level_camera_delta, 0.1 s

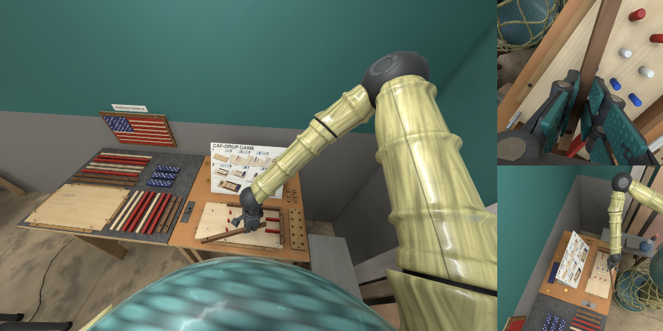R 8 732 322, -1 100 0, -27 0 96, 13. Base. Camera 1685, 0 72 69, 100 0 0

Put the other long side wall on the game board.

R541500468499522499487 B500500500
